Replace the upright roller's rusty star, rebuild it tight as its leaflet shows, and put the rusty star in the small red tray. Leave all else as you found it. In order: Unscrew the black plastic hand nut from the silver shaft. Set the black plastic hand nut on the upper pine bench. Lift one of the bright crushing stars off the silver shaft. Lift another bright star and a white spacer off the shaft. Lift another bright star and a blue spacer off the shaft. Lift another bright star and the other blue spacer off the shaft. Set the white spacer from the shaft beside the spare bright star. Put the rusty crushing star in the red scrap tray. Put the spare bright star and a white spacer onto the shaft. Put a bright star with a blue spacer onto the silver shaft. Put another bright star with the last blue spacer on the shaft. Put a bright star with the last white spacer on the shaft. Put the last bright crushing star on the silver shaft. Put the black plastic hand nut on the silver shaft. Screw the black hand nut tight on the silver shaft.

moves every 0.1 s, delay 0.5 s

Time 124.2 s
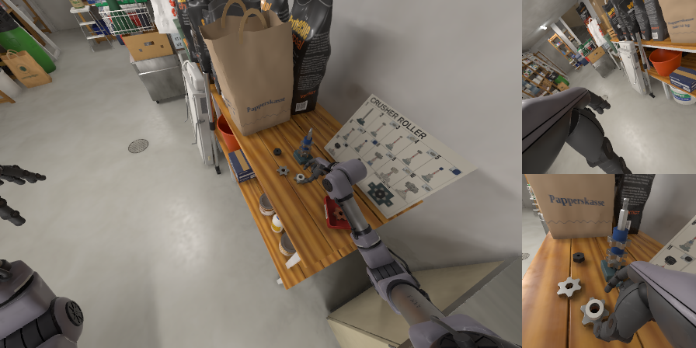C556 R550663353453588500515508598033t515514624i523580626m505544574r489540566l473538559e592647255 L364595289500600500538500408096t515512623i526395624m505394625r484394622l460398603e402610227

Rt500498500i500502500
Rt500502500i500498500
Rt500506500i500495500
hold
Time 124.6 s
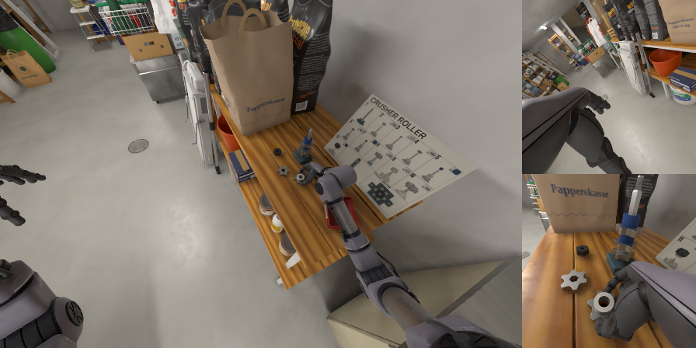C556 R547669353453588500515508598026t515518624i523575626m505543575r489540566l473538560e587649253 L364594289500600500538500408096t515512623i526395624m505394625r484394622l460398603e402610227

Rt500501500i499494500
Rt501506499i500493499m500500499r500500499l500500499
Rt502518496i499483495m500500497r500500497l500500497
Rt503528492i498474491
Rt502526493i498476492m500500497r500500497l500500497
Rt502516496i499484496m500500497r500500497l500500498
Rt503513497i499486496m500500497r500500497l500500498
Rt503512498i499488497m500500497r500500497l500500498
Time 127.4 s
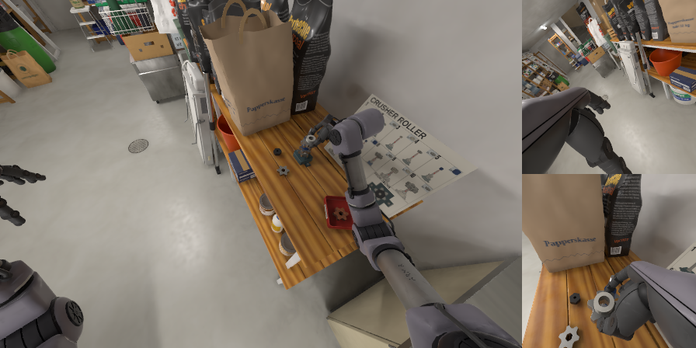C556 R551620371453588504524508597022t513521624i523571625m505545563r488543556l472540551e581628286 L364595289500600500538500408096t515512623i526395624m505394625r484394622l460398603e402610227

hold
hold
R500500500
R500501501
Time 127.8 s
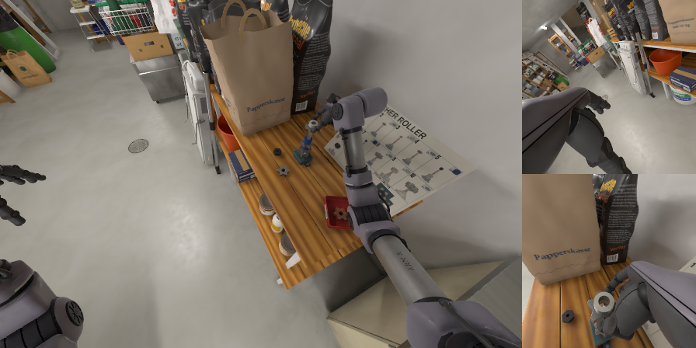C556 R553617383453588504525509597022t513521624i523571625m505545563r488543556l472540551e577621292 L364594289500600500538500408096t515512623i526395624m505394625r484394622l460398603e402610227

R500507500500501500500t507528492i498473490
R500513500
R500516500
R500516500
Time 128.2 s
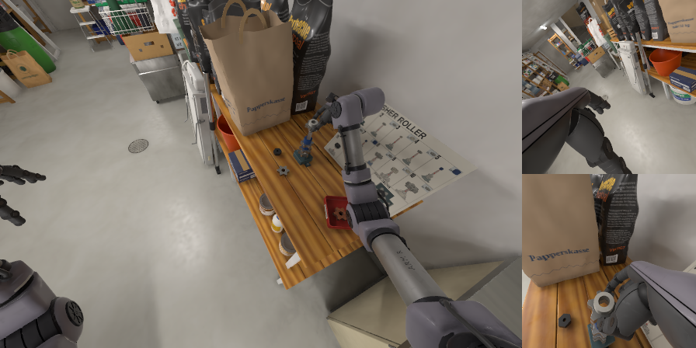C556 R554618385453588505525508596022t513521624i523571625m505545563r488543556l472540551e577621292 L364594289500600500538500408096t515512623i526395624m505394625r484394622l460398603e402610227

R500513500
R500509500
R500506500
hold
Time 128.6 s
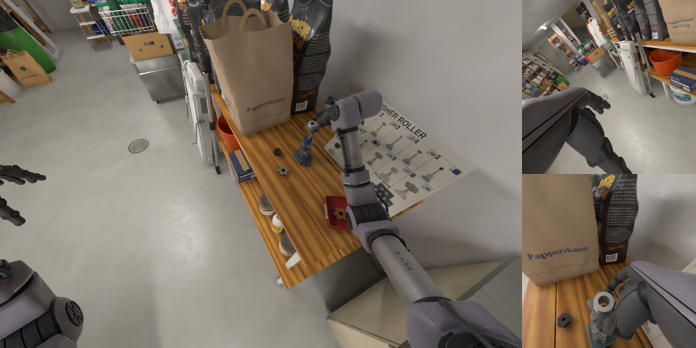C556 R554622385453588505526508596022t515521624i523571625m505545563r488543556l472540551e577624290 L364595289500600500538500408096t515512623i526395624m505394625r484394622l460398603e402610227

hold
hold
R500506500
R500514500
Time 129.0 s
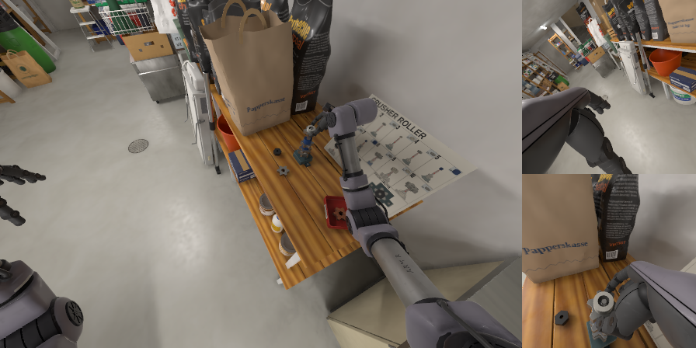C556 R554627385453588505526508596022t515521624i523571625m505545563r488543556l472540551e578626288 L364595289500600500538500408096t515512623i526395624m505394625r484394622l460398603e402610227

R500517499
R500515499t504522495i498479494
R499508500t501507499i499493499
R499503500t500499500i500501500
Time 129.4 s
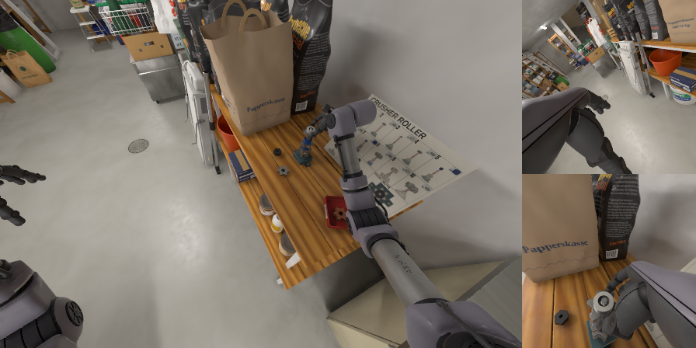C556 R554628385453588505526508596022t515521624i523571625m505545563r488543556l472540551e578626288 L364594289500600500538500408096t515512623i526395624m505394625r484394622l460398603e402610227

hold
Rt501499500
Rt501499500i500500499
Rt501497500i500502500
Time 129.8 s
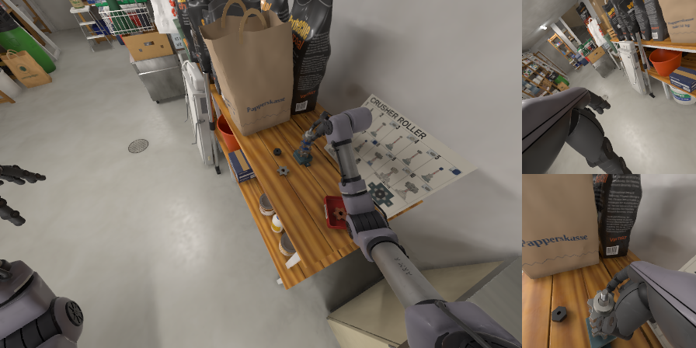C556 R554634385453588505526508596022t514521624i523572626m505545563r488543556l472540551e578628286 L364595289500600500538500408096t515512623i526395624m505394625r484394622l460398603e402610227

Rt500496500i500503500
Rt500497500i500503500
Ri500501500m500499504r500498504l500499503
Rm500498507r500497506l501498505
Rt500501500m500498507r500497507l501498506
Rm500500506r500499506l500499505
R501499500t500499500i500502500m500501504r500500504
R502492500m500501503l500500502
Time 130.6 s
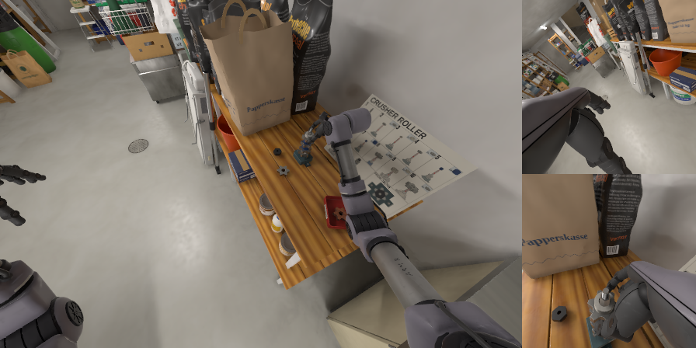C556 R554634385453588505526508596030t514515624i523577625m505545563r488543556l472540551e578628286 L364595289500600500538500408096t515512623i526395624m505394625r484394622l460398603e402610227

R504482498r500500501
R511474491t500497500i500502500m500500501r500500501
R516471482500499500500
R514477470500498500500
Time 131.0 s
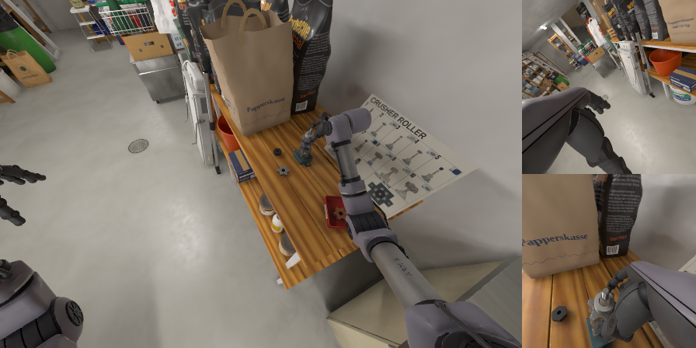C556 R554634385453588505526508596029t515516624i523577625m505543572r489540564l473538558e578628286 L364594289500600500538500408096t515512623i526395624m505394625r484394622l460398603e402610227

R507487461500498500500
R494506464499497500500
R483523475499497500500
R475536488499497501500
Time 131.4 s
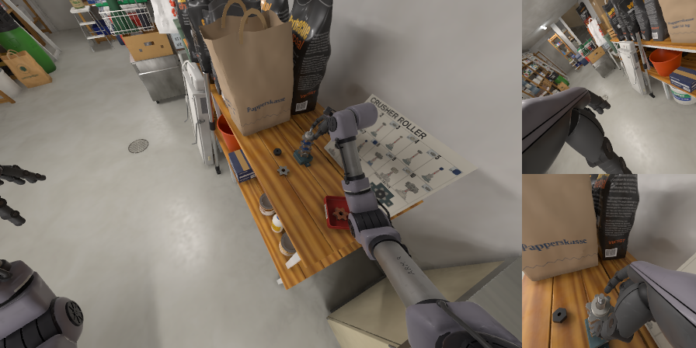C556 R557626382453588505526508596033t514514624i523579625m505543574r489540566l473538559e584626287 L364594289500600500538500408096t515512623i526395624m505394625r484394622l460398603e402610227

R471542495500497501500
R469545497500497500500
R469545497
R470545498500498500500
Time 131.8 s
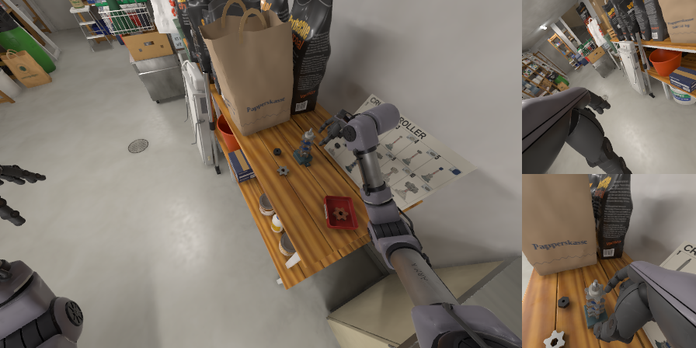C556 R558624368454589504523507597034t514512624i523580625m505543574r489540566l473538559e593631278 L364595289500600500538500408096t515512623i526395624m505394625r484394622l460398603e402610227

R472542498500498500500
R479532498500498500500
R487519499
R493510500
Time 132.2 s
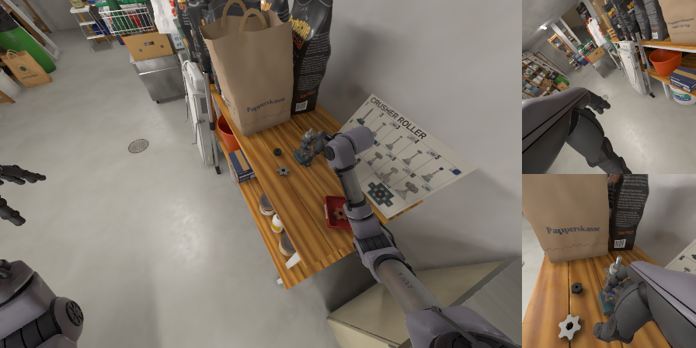C556 R546641365453588502519508598034t514512624i523580625m505543574r489540566l473538559e579641271 L364594289500600500538500408096t515512623i526395624m505394625r484394622l460398603e402610227

R496505500
hold
hold
hold
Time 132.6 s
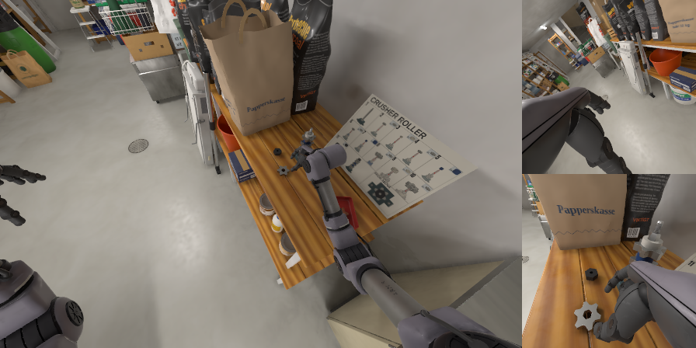C556 R535657364453588500516508598034t514512624i523580625m505543574r489540566l473538559e570646266 L364594289500600500538500408096t515512623i526395624m505394625r484394622l460398603e402610227

R497504500
R493510500t501503500i500498500
R488517499t501504500i500497500
R486521500t501513499i499488499m500500498r500500498l500500499
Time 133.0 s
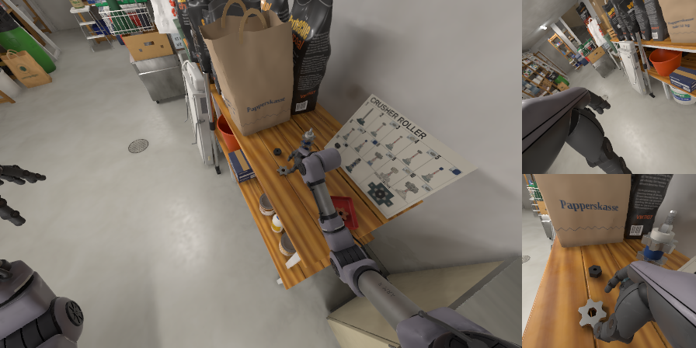C556 R534659364453588501516508598034t514512624i523580625m505543574r489540566l473538559e569646265 L364595289500600500538500408096t515512623i526395624m505394625r484394622l460398603e402610227

R489520500t500501500i500499500m500500501r500500501l500500501
R495514500m500500501r500500501
Rr500500501l500500501
R500503500
hold
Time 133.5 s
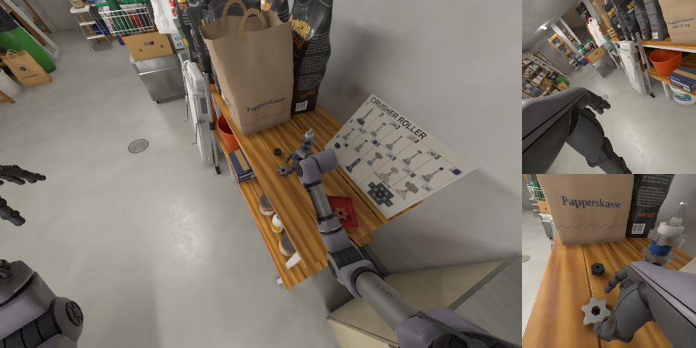C556 R530664364453588501516508598030t515515624i523577625m505543574r489540566l473538559e564647263 L364595289500600500538500408096t515512623i526395624m505394625r484394622l460398603e402610227

Rt500504500i500498500
Rt500506500i500496500
hold
R500501499t500499500i500496500
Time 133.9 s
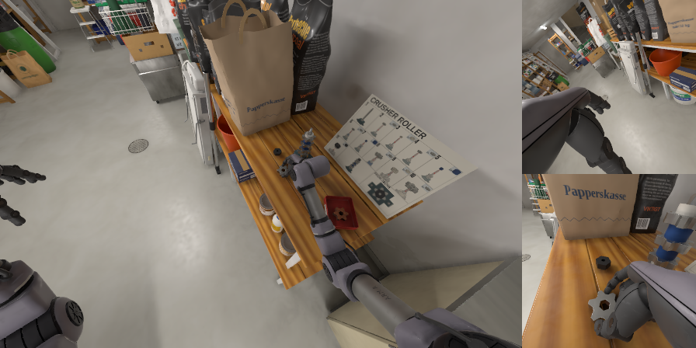C556 R528669364453588501516508598029t515516624i523576625m505543574r489540566l473538560e563648262 L364594289500600500538500408096t515512623i526395624m505394625r484394622l460398603e402610227

Rt501504500i500496500l500500499
Rt501516497i499486497m500500497r500500497l500500498
Rt502526493i498476493l500500497
Rt502528492i498473491m500500497r500500497
Rt503528492i498472491m500500497r500500497l500500498
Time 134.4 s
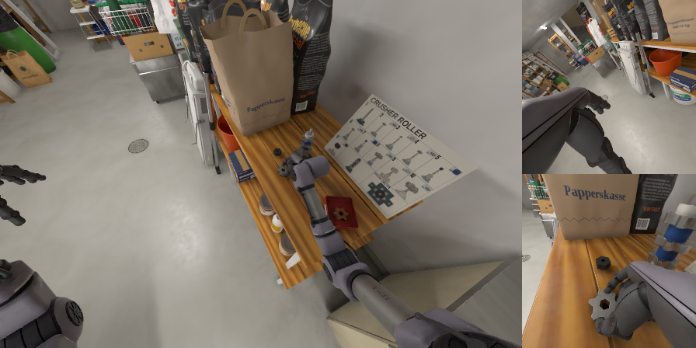C556 R528669364453588501516507598025t515519624i523574626m505543574r489540566l473538560e563648262 L364595289500600500538500408096t515512623i526395624m505394625r484394622l460398603e402610227

Rm500500497r500500497l500500498
Rm500500497r500500497l500500498
Rm500500497r500500497l500500498
hold
R501497500m500500497r500501497l500501498
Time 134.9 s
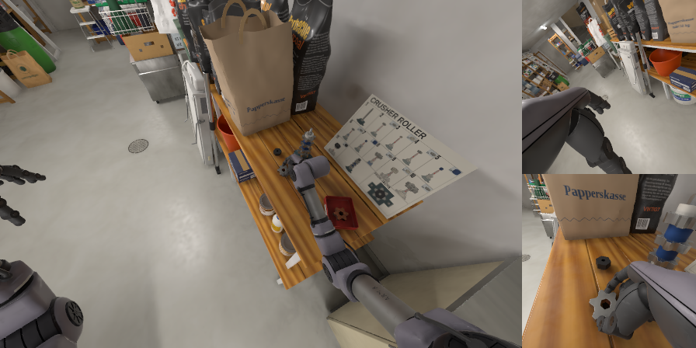C556 R528669364453588501516508598021t514522624i523573625m505544571r489540562l473538557e563648262 L364594289500600500538500408096t515512623i526395624m505394625r484394622l460398603e402610227

R501490500
R501476501t505525493i498475492m500500497l500501498
R503462503t507527492i498474491m500501498r500501499l500501498
R505453505500501500500t507528492i498472491
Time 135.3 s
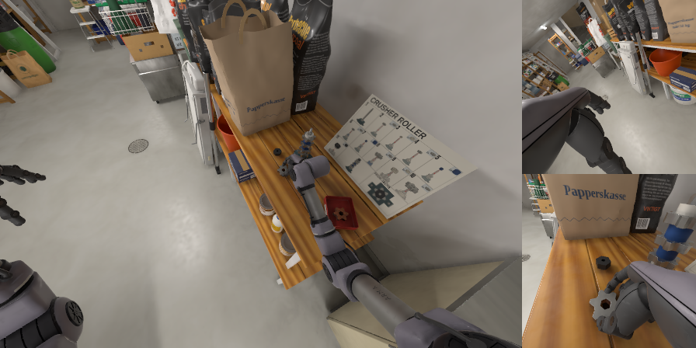C556 R528669364453588501516508598021t514522624i523572625m505544567r489540559l473538554e563648262 L364594289500600500538500408096t515512623i526395624m505394625r484394622l460398603e402610227

R507450506500502500500m500501499r500502499l500501499
R509447508500502500500
R512448510500502500500
R514450512500502500500
